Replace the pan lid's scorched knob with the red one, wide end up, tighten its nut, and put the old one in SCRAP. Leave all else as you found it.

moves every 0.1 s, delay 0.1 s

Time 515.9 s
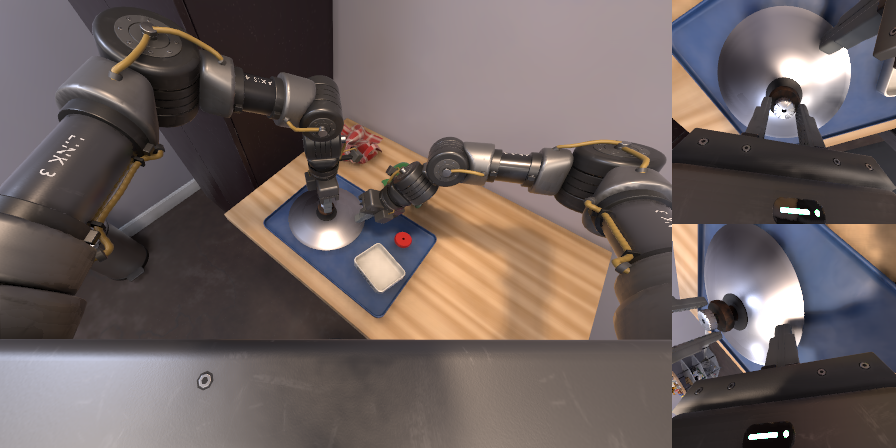C558 R515651349448585512585550517000e607575320 L493640353500600500504500400035e443541333 E500558

L500500501500552500500
L500500500500553500500
L500500501500553500500
L500501501500553500500e503494499
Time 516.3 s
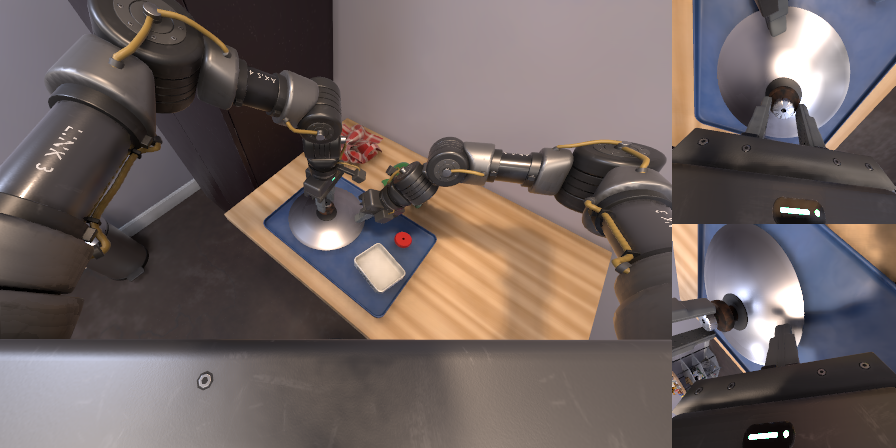C558 R515651349448585512585550517000e607575320 L493640354500600500434500425035e446535332 E500558

L500501501500553500500e500499500
L500501500500552500500
L500500501500553500500e499500500
L500500501500553500500
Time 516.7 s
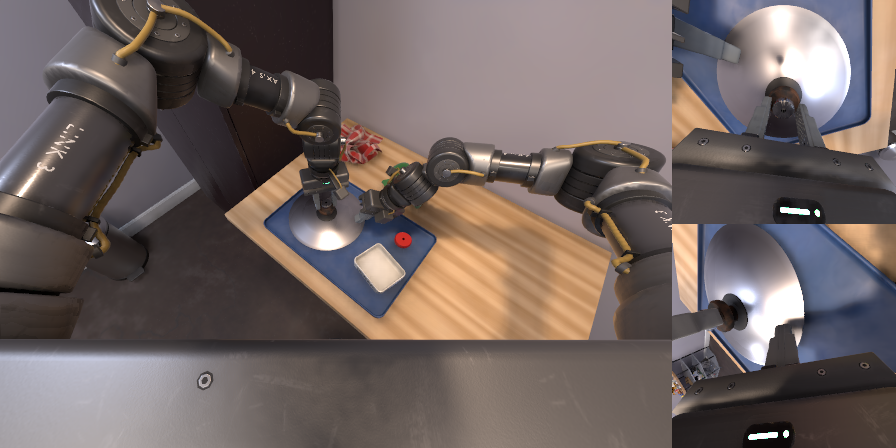C558 R515652349448585512585550517000e607575320 L493640354500600500400500493035e447535332 E500558

L500501501500554500500e500501500
L500500500500554500500e499500500
L500500500500553500500e500500500
L500500501500553500500e500500500
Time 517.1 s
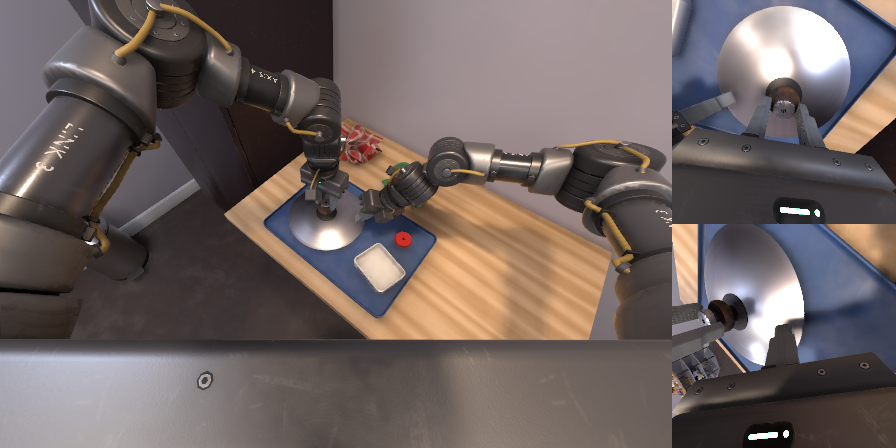C558 R515651349448585512585550517000e607575320 L493640353500600500424500565035e447534332 E500558

L500501501500554500500e501500500
L500501501500553500500e500500500
L500500501500553500500e500501500
L500500500499553500500e500501500
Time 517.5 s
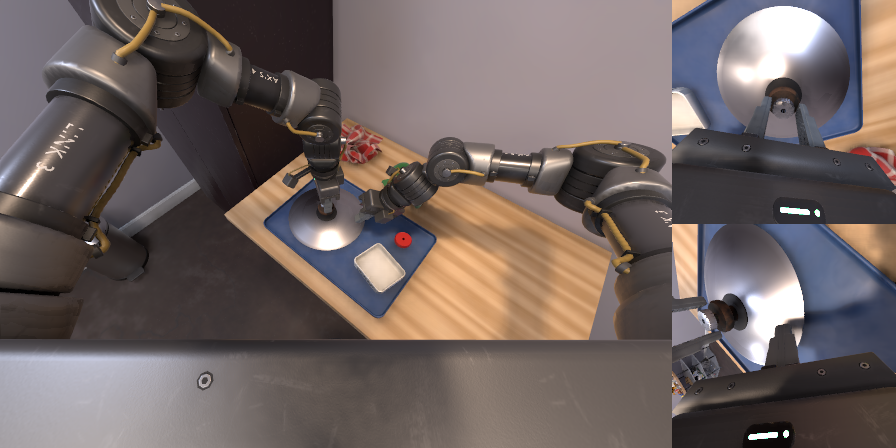C558 R515651349448585512585550517000e607575320 L493640354500600500492500600035e447534332 E500558

L500500501499553500500e501500500
L500501501500551500500e501500500
L500501500500542500500e500501500
L500500500500529500465
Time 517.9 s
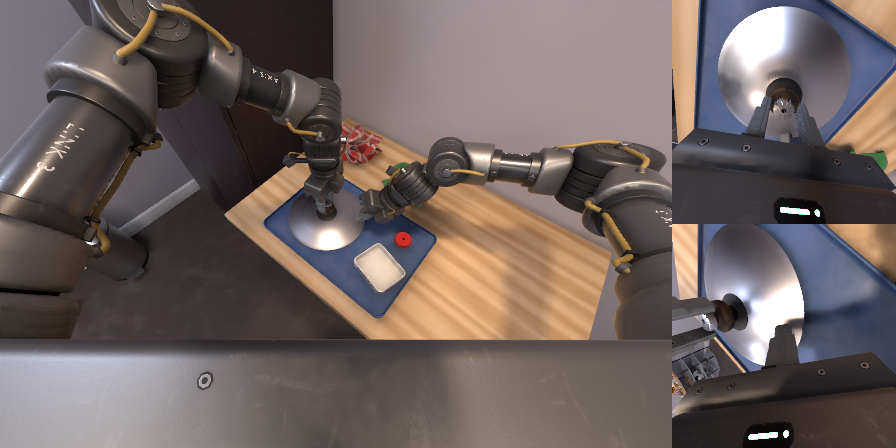C558 R515651349448585512585550517000e607575320 L493640353500600500559500581035e447534332 E500558

L500500501500506500500
L500500501500483500500
L500501501500464500500
L500501501500453500500
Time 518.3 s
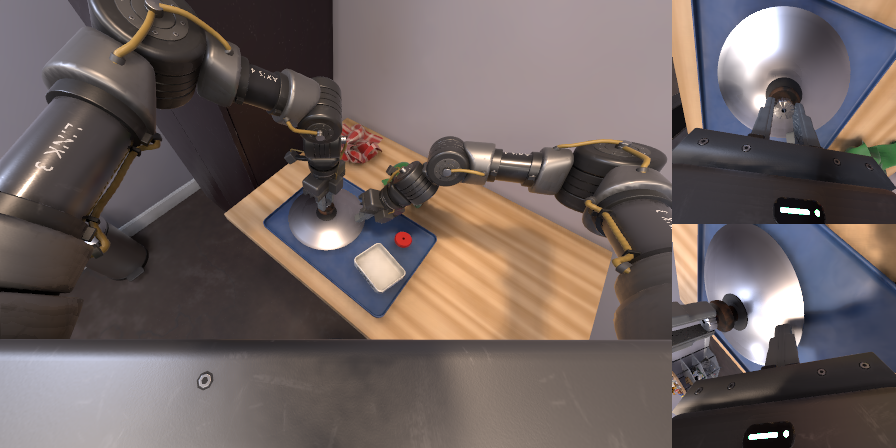C558 R515651349448585512585550517000e607575320 L493640353500600500546500589026e446536332 E500558

L500501501500448500500
L500501501500446500500
L500501501500446500500
L500501501500447500500
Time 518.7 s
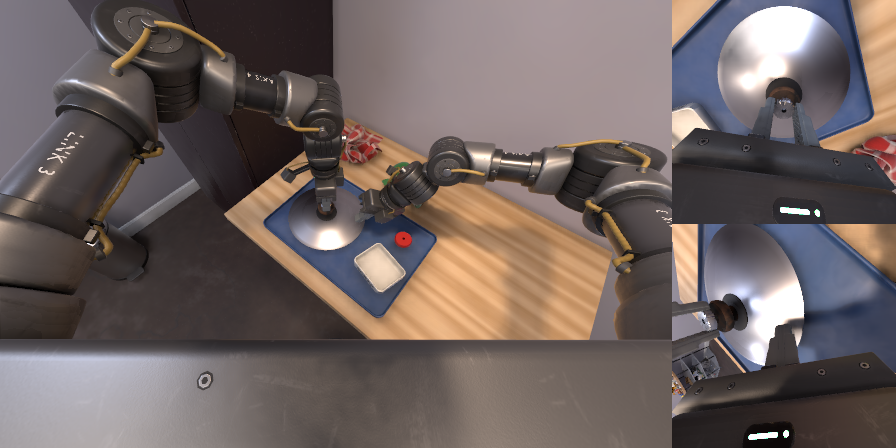C558 R515651349448585512585550517000e607575320 L493640353500600500471500596026e443542333 E500558

L500501501500447500500
L500501501500447500500
L500501501500446500500e497506501
L500500501500447500500
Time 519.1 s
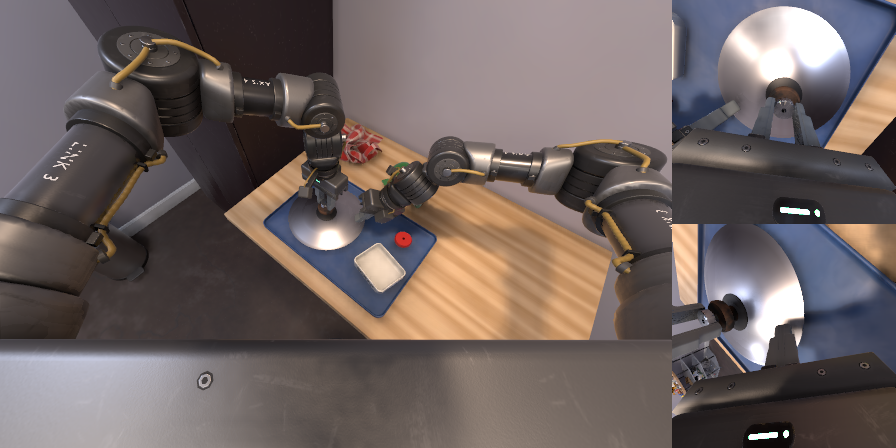C558 R515651349448585512585550517000e607575320 L493640353500600500412500548026e441546334 E500558

L500500501500447500500e499498501
L500500501500447500500
L500500501500447500500e500497500
L500500501500447500500
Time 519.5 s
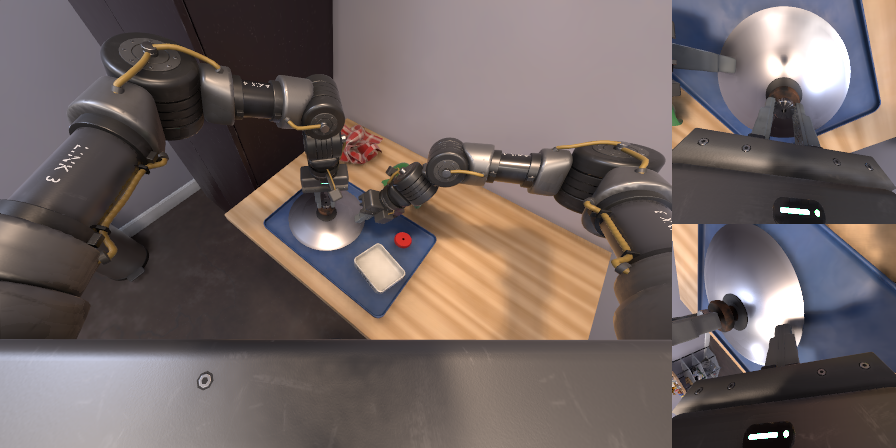C558 R515652349448585512585550517000e607575320 L493640353500600500404500473026e440547334 E500558

L500500501500447500500e500497500
L500500501500448500500
L500500501500448500500e500498500
L499500501500447500500e500496500
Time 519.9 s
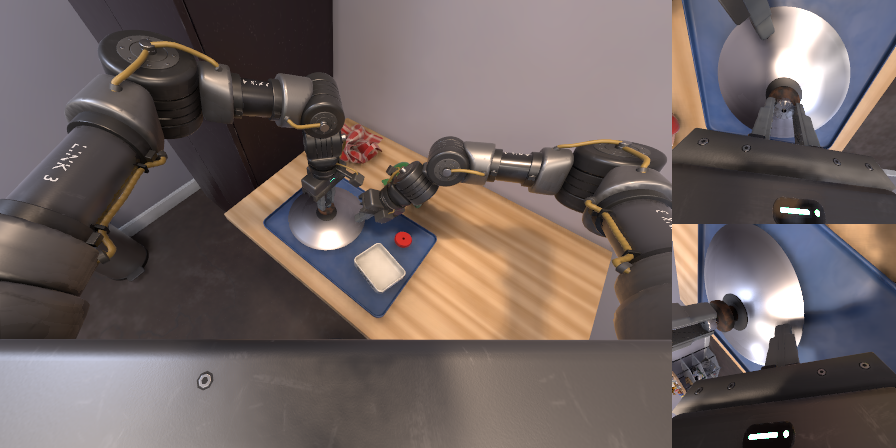C558 R515651349448585512585550517000e607575320 L493639353500600500450500413026e440547334 E500558

Re498501500 L499500501500447500500e501496500
Re498501500 L499500501500447500500e500500500
Re499502500 L499500501500447500500e501499500
Re499503500 L499500501500447500500e501501500
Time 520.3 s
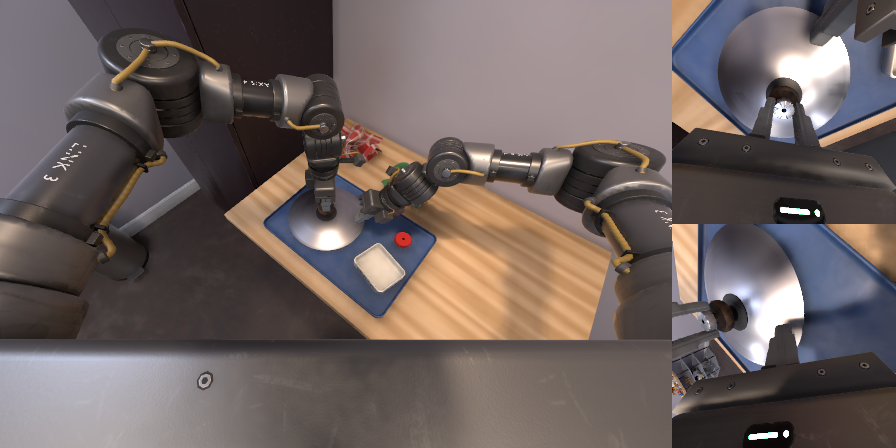C558 R515652349448585512585550517000e607575320 L493640354500600500525500403026e440546334 E500558

Re499502500 L499500501500447500500e501499500
Re499501500 L499500501500447500500e500501500
Re499502500 L499500501500446500500e501499500
L499500501500448500500
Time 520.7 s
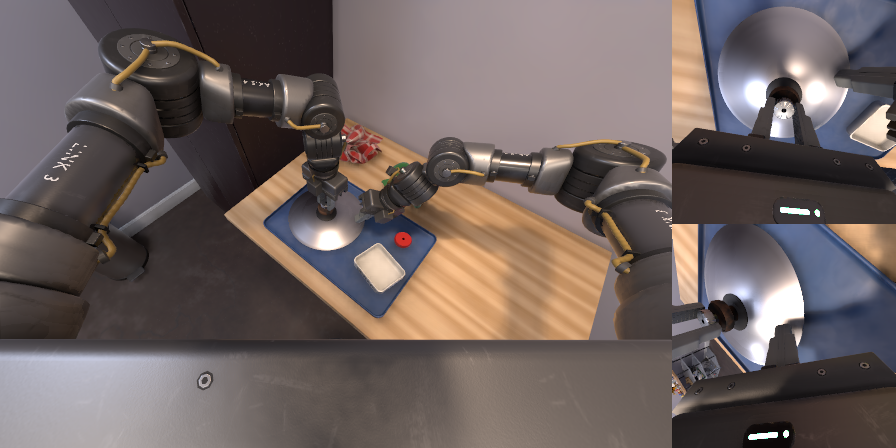C558 R515651349448584512585550517000e606575320 L493640354500600500586500449026e440547334 E500558

L499500501500458500500
L499500501500469500500
L500500501500483500500
hold
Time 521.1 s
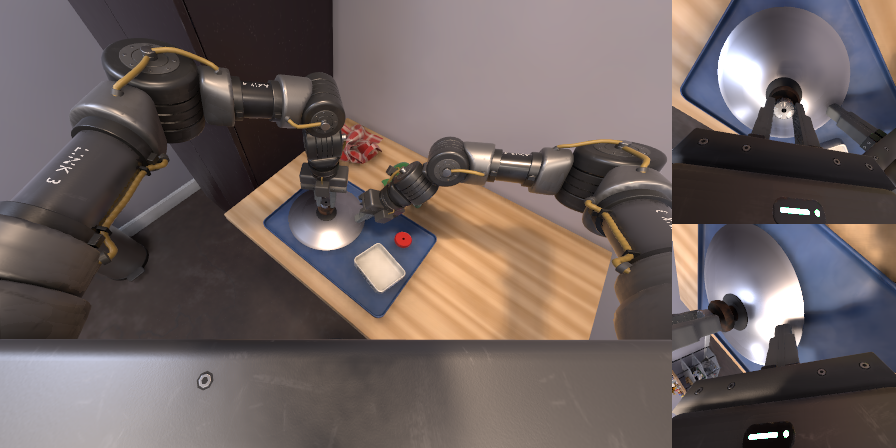C558 R515651349448584512585550517000e607575320 L493640354500600500600500493026e440549334 E500558

hold
L500500501500511500510e501495500
L500500501500523500509
L500500500500538500500
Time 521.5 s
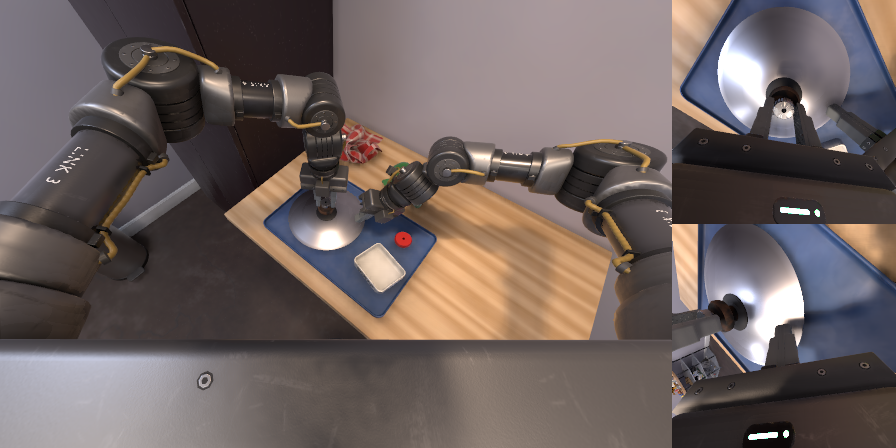C558 R515651349448585512585550517000e607575320 L493639354500600500598500479036e440548334 E500558

L500501500500548500500e505486499
L500501500500552500500
L500500501500552500500
L500501500500554500500
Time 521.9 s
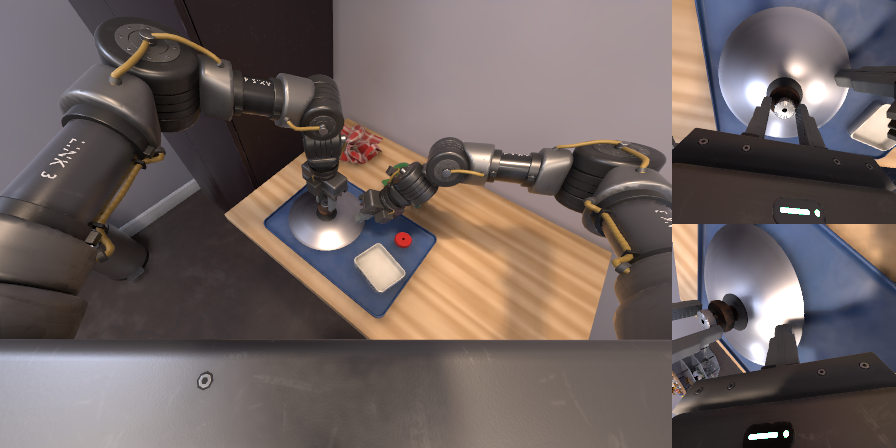C558 R515652349448585512585550517000e607575320 L493640354500600500559500419035e442543334 E500558

L500500501500554500500e508485498
L500500501500554501500
L500500501500553500500
L501501501500553500500
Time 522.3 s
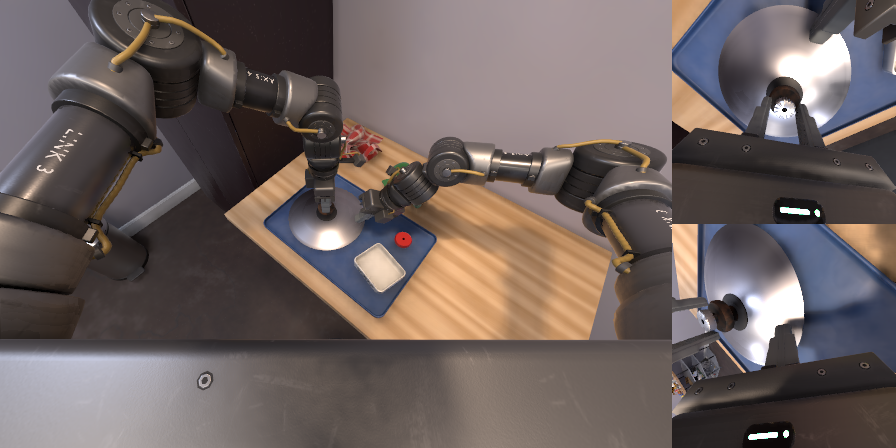C558 R515651349448585512585550517000e606575320 L493640354500600500485500401035e444537333 E500558

L500501501500553500500
L500500501500553500500e505492498
L500500500500553500500e500499500
L500500500500554500500
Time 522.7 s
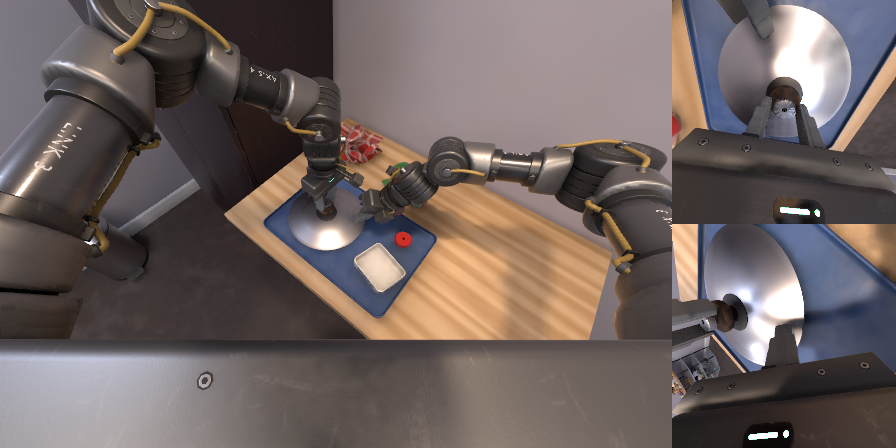C558 R515651349448585512585550517000e607575320 L493640354500600500420500440035e446534332 E500558

L500501501500553500500e500500500
L500501500500553500500e500501500
L500501501500552500500e499500500
L500500501500553500500e500500500
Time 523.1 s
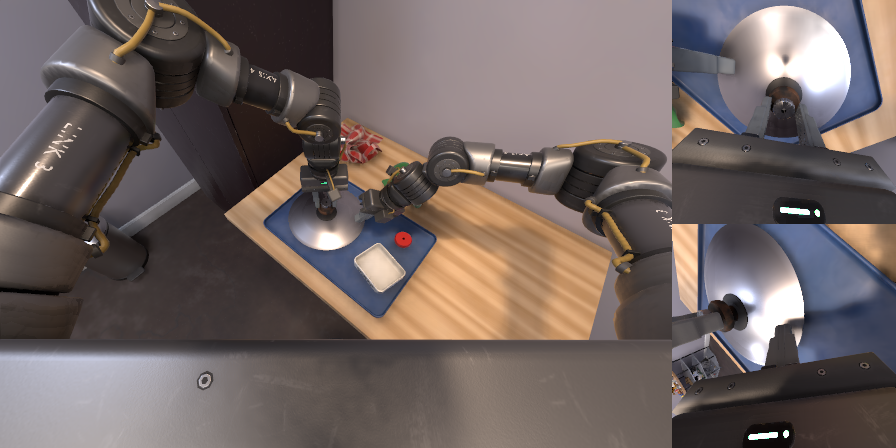C558 R515651349448585512585550517000e607575320 L493640354500600500401500513035e446534332 E500558

L500500500500553500500e501500500
L500500500500553500500e500500500
L500501501500553500500e501500500
L500501501500553500500e501501500
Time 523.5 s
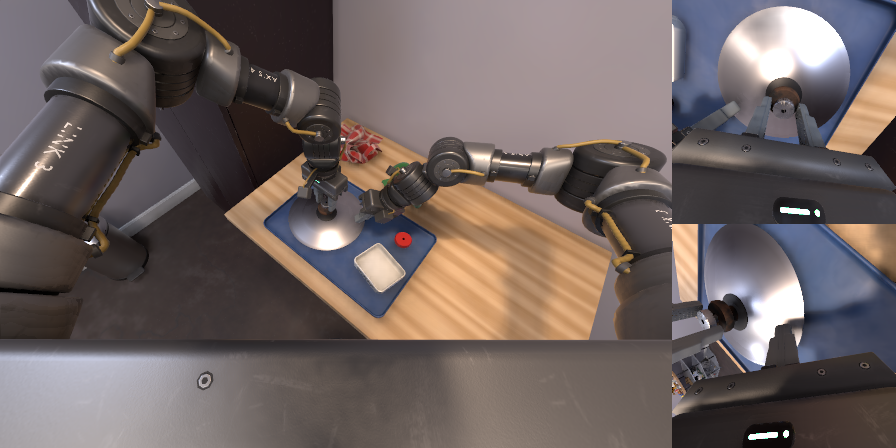C558 R515651349448585512585550517000e607575320 L493640353500600500439500579035e447534332 E500558

L500500501500553500500e499504501
L500500501500553500500
L500501501500553500500e501501500
L500501500500553500500e500502500
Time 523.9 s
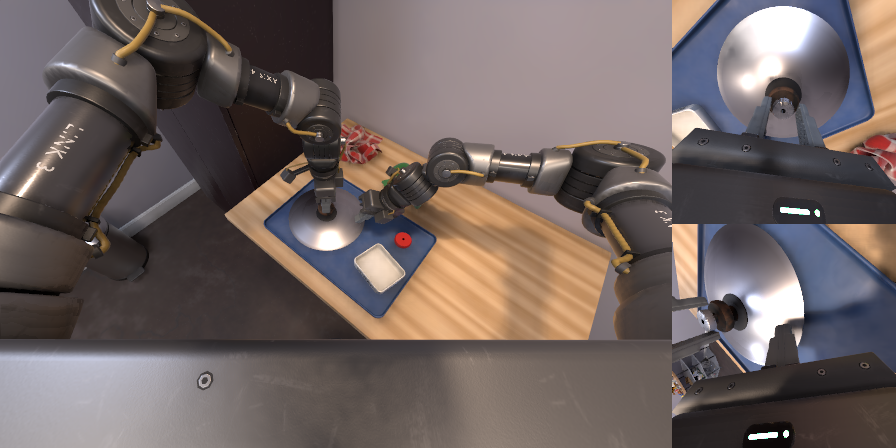C558 R515652349448585512585550517000e607575320 L493640354500600500511500599035e447534332 E500558

L500501500500552500500e500501500
L500500501500543500500
L500500501500529500465e501502500
L500500501500506500500
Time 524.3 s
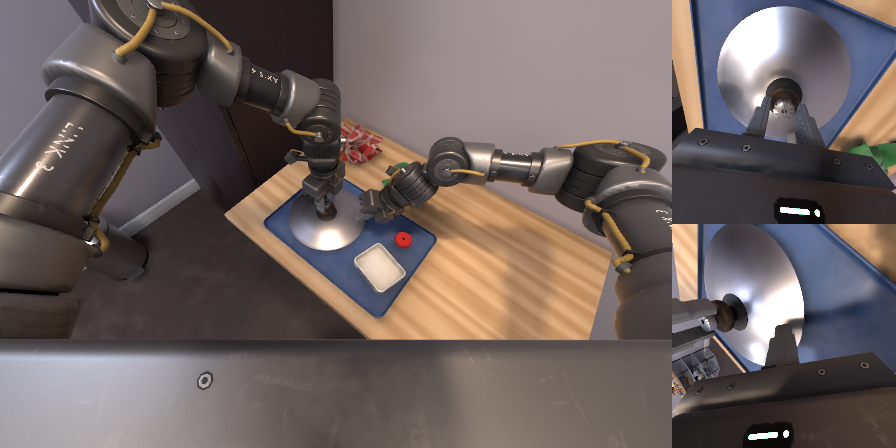C558 R515651349448585512585550517000e607575320 L493640354500600500567500575035e447534332 E500558

L500501501500483500500
L500500500499464500500
L500500500499453500500
L500500500500448500500
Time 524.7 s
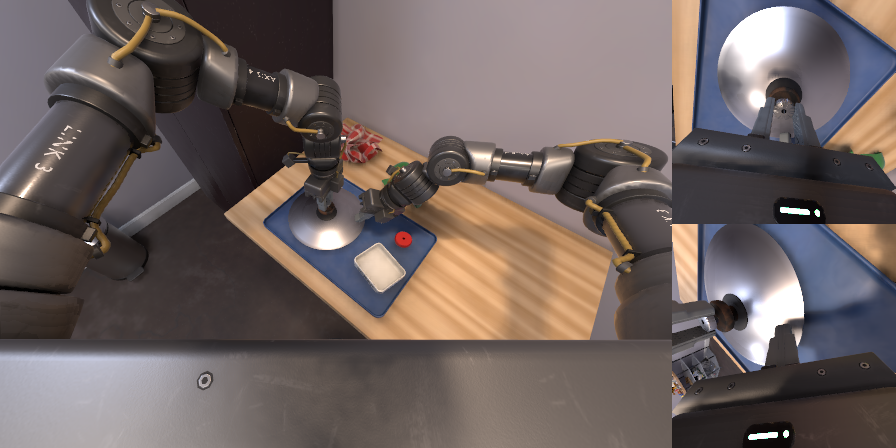C558 R515651349448585512585550517000e607575320 L492640353500600500529500596026e444537333 E500558

L500500501500446500500
L500500501500446500500
L500500501500447500500
L500500501500447500500
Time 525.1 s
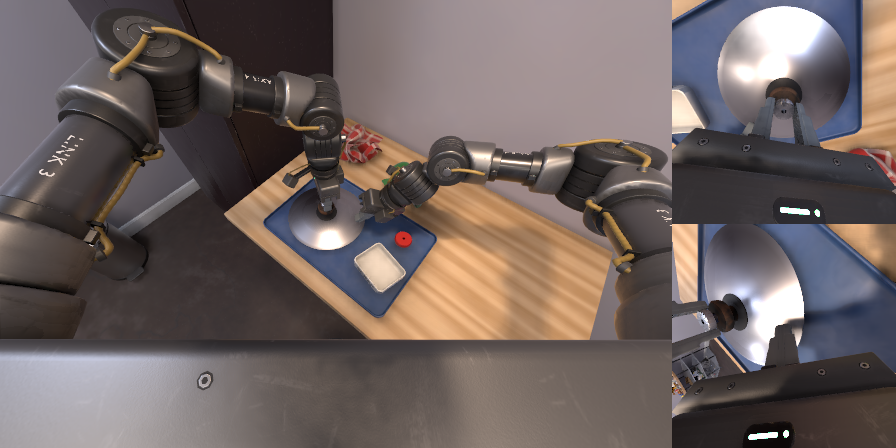C558 R515651349448585512585550517000e607575320 L492640353500600500454500589026e441544334 E500558

Re498502500 L500500501500447500500e497508501
L500500501500447500500e498503501
L500500501500446500500e499500501
L500500501500447500500e499500501
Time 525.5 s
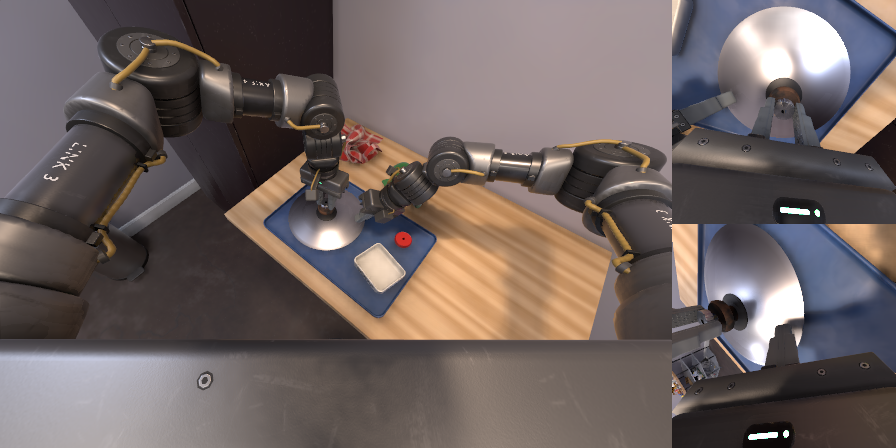C558 R515652349448585512585550517000e606575320 L493640353500600500405500530026e440547334 E500558

L500500502500447500500e500500500
L500500502500447500500e499501501
L500500502500447500500e500499500
L500500502500447500500e499500501
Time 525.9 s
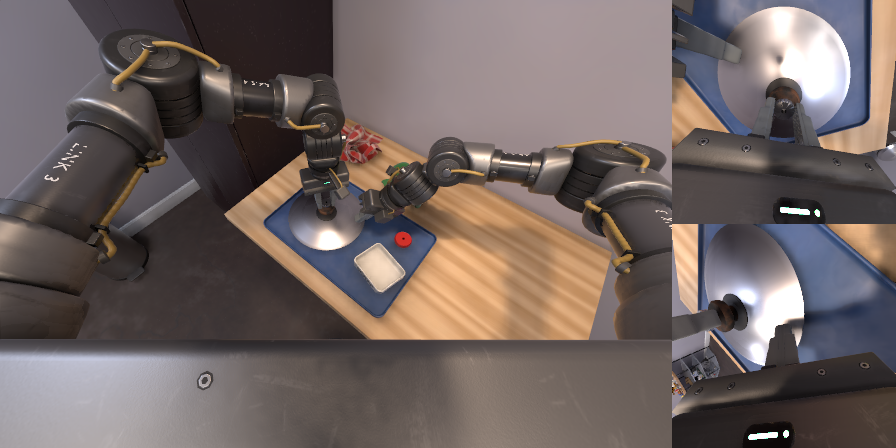C558 R515651349448584512585550517000e607575320 L493640353500600500411500455026e441546334 E500558

L499500502500447500500e499500500
L499500502500447500500e499500500
L499500501500447500500e500496500
L499500501500447500500
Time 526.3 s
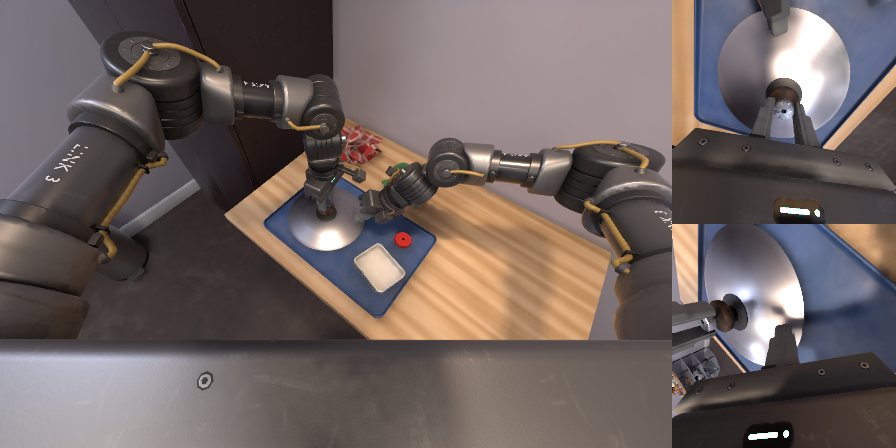C558 R515652349448584512585550517000e606575320 L493640354500600500468500405026e440547334 E500558

Re499502500 L499500501500447500500e500498500
L499500501500447500500
L499500501500447501500e502498500
Re499502500 L499500501500447500500e501499500
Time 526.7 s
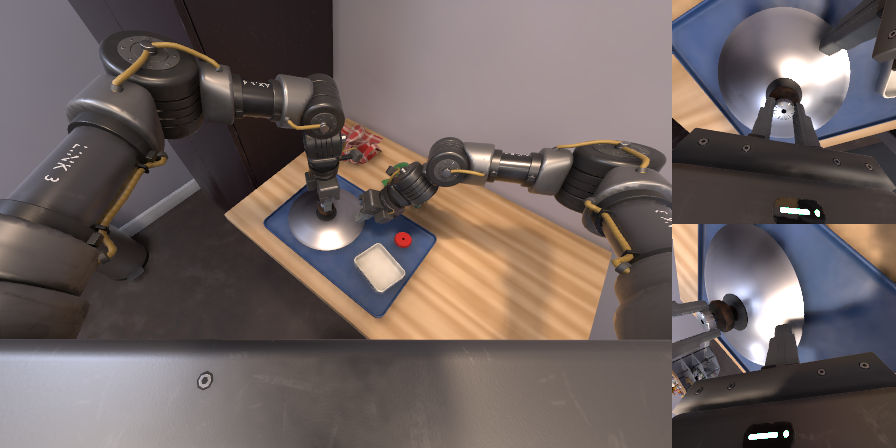C558 R515651349448584512585550517000e607575320 L493640354500600500544500410026e440547334 E500558

L499500501500447500500e500496500
L499500501500446500500
L499500500500449501500e500507501
L499500500500458500500
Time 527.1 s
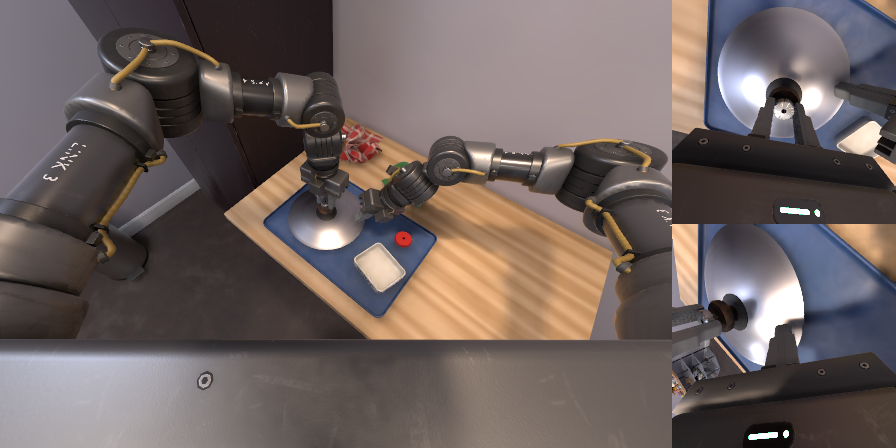C558 R515651349448584512585550517000e607575320 L493640354500600500594500465026e440548334 E500558

L499500500500469500500
L499500500500483500500
hold
hold
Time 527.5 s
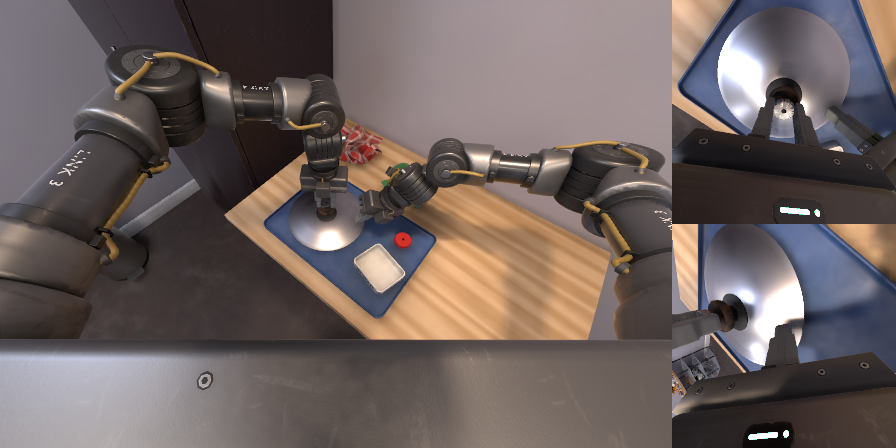C558 R515652349448584512585550517000e606576320 L493641354500600501600500494026e439551334 E500558

L500500500500511500510
L500500500500524500509
L500500500500538500500e503488500
L500500501500547500500
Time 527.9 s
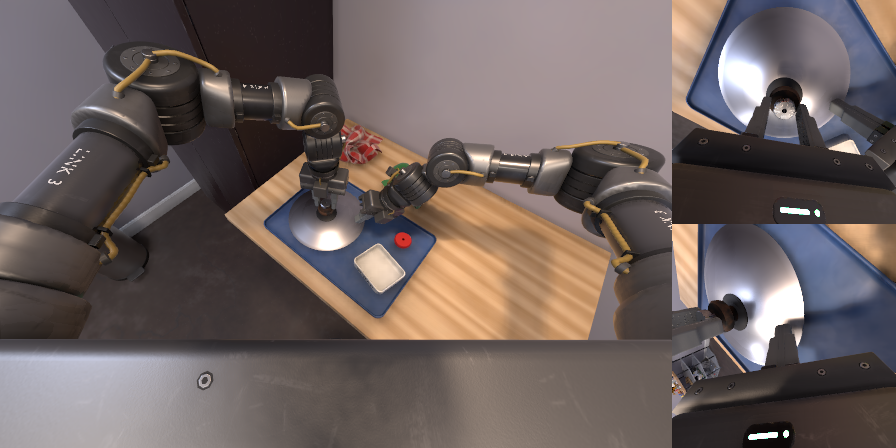C558 R515653349448585512585550517000e607576320 L493641354500600501593500464035e440549334 E500558

L501500501500552501500
L501501500500552501500
L500501500499553500500e504486499
L500500501499553500500
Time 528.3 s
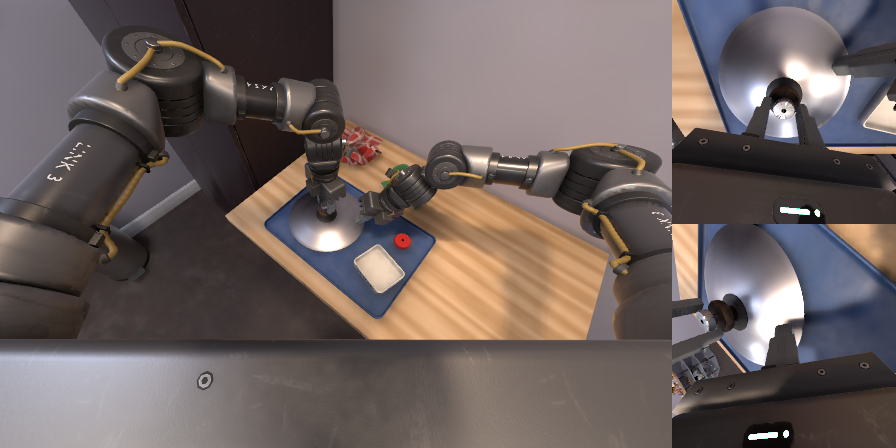C558 R515653349448584512585550517000e606576320 L493641354500600500542500409035e442544334 E500558

L500500501500553500500
L500499501500554500500
L500501500500553500500e509484497
L500501500500553500500
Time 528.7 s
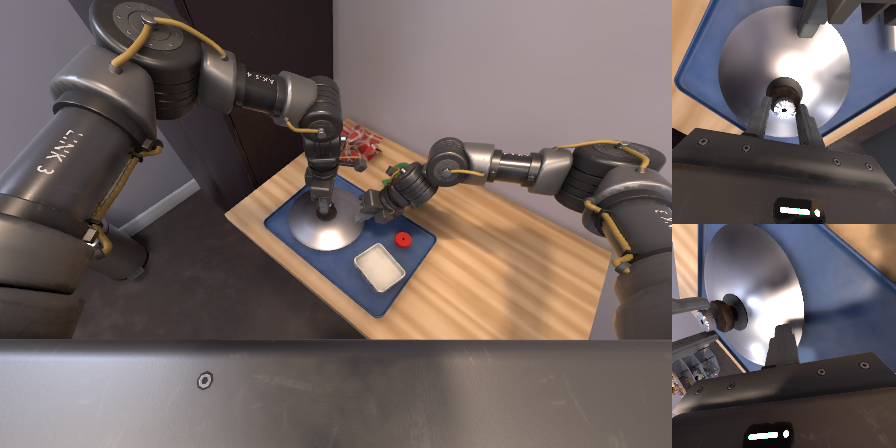C558 R515651349448585512585550517000e607575320 L493640354500600500466500406035e445537333 E500558

L500500501500553500500e505490498
L500500501500553500500e503495499
L500500501500553500500e500500500
L500500500500553500500e500500500
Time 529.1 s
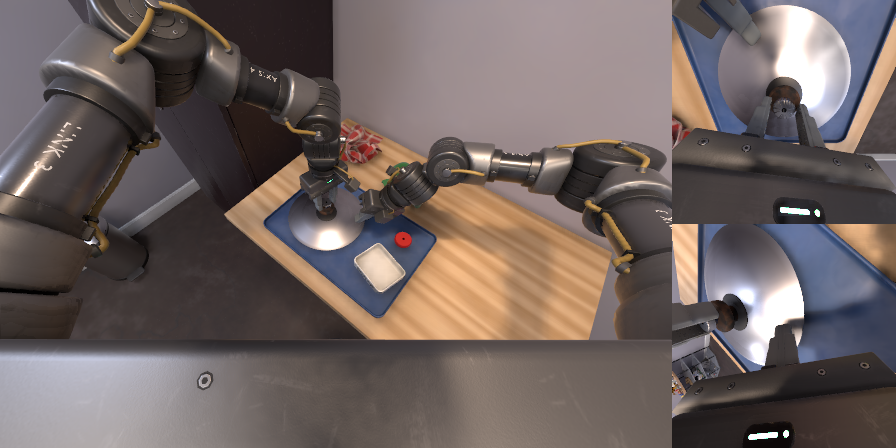C558 R515651349448585512585550517000e607575320 L493640354500600500410500456035e447534332 E500558

L500500501500553500500e500500500
L500501501500552500500e500501500
L500501501500553500500e500500500
L500500500500553500500e500500500
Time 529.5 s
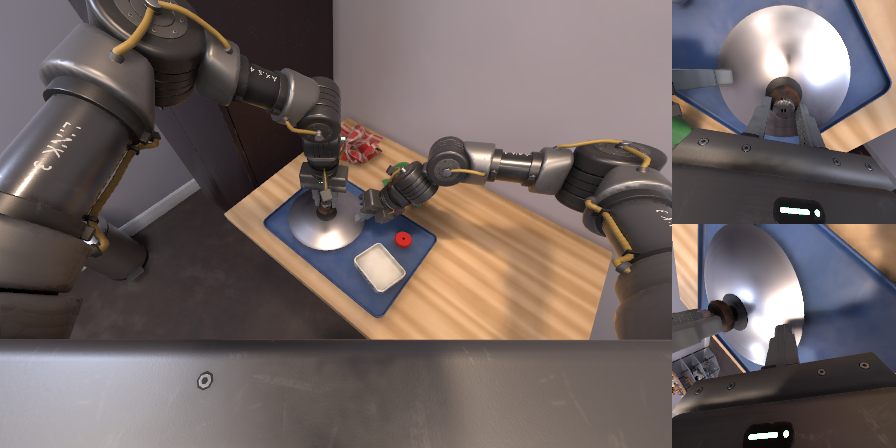C558 R515651349448585512585550517000e607575320 L492640354500600500405500532035e446534332 E500558

L500500500500553500500e500499500
L500501501500553500500e501500500
L500500501500553500500e501501500
L501500501500553500500e501501500
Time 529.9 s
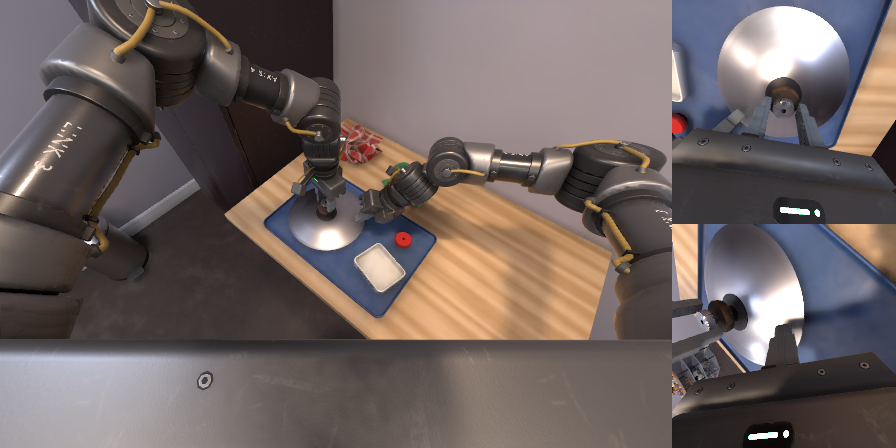C558 R515651349448585512585550517000e607575320 L493640354500600500454500589035e447534332 E500558

L500500501500553500500e501500500
L500501501500553500500e501500500
L500501500500553500500e500500500
L500500500500551500500e500500500
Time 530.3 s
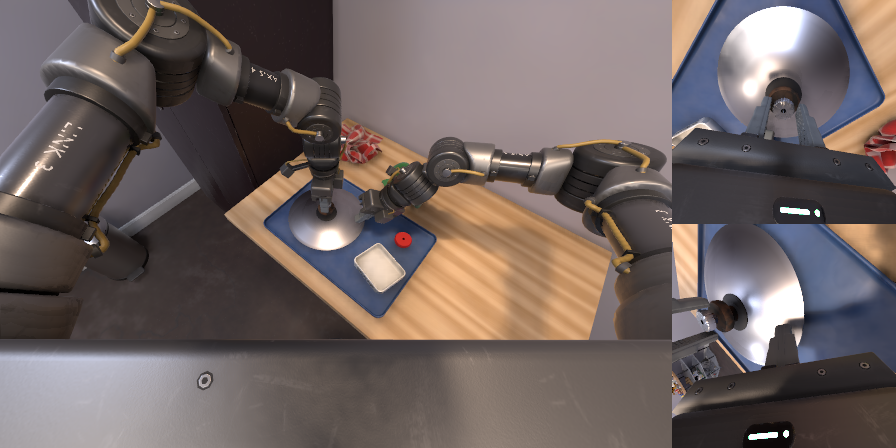C558 R515651349448585512585550517000e607575320 L493640353500600500530500595035e447534332 E500558

L500500501500542500500e500501500
L500500501500529500465
L500501501499506500500
L500500501500484500500
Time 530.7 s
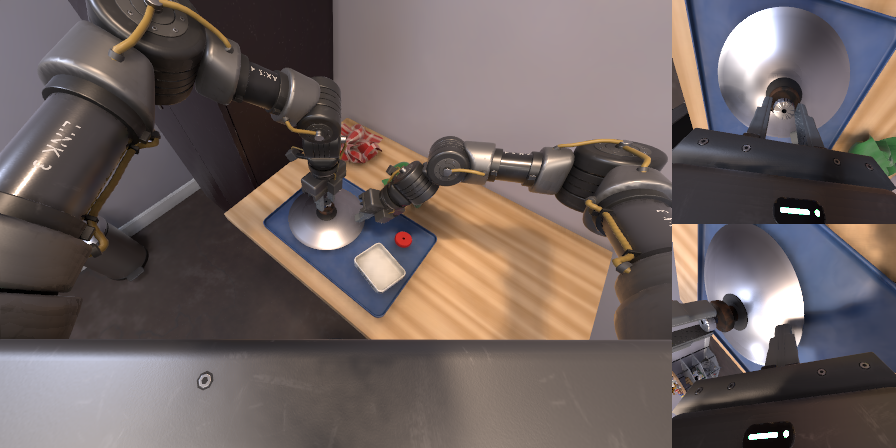C558 R515651349448585512585550517000e607575320 L493639354500600500565500576027e447533332 E500558

L500501501500465500500
L500501501500452500500
L500501501500448500500
L500501501500446500500
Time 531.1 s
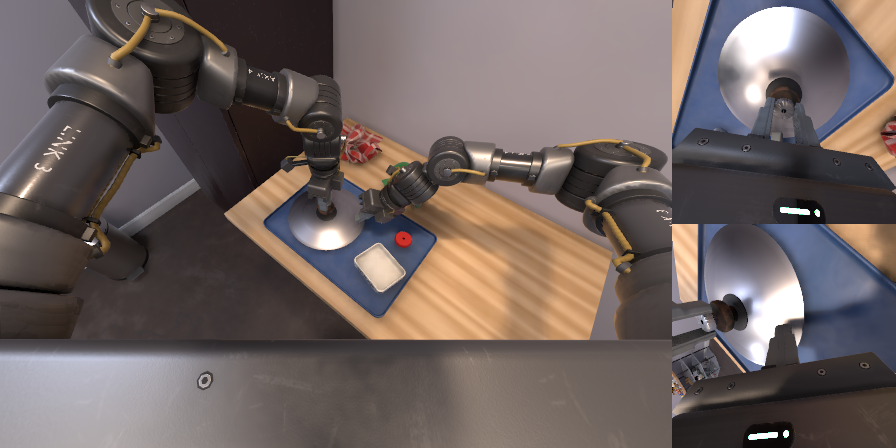C558 R515651349448585512585550517000e607575320 L493639353500600500509500600027e444538333 E500558

L500501501500446500500
L500500501500446500500
L500500501500447500500
L500501501500447500500
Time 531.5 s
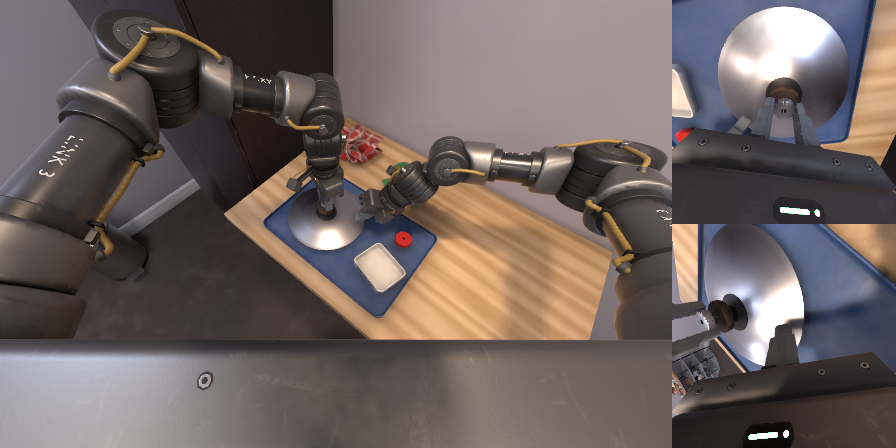C558 R515651349448585512585550517000e607575320 L492639353500600500436500577027e441544334 E500558

L500500501500447500500e497506501
L500500501500447500500e498503501
L500500502500447500500e500499500
L500500502500448500500e499500501
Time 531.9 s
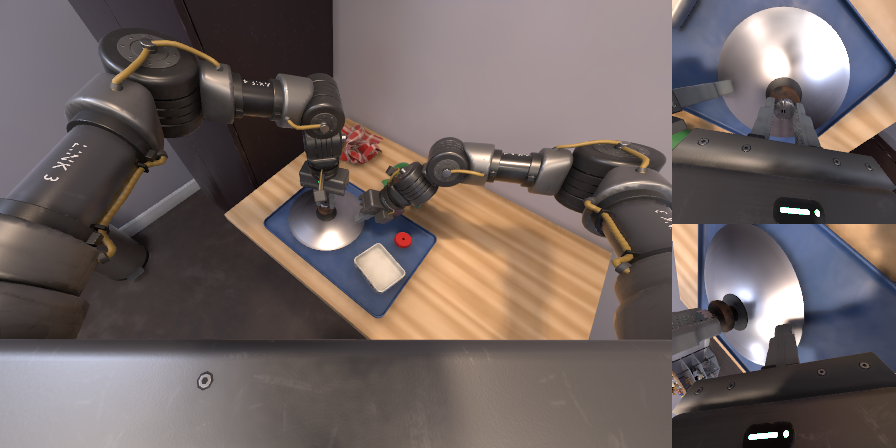C558 R515651349448584512585550517000e607575320 L493640353500600500401500510027e440546334 E500558

L500500502500447500500e499499501
L500500502500447500500e499500501
L500500502500447500500e499499501
L500500502500447500500e499499501
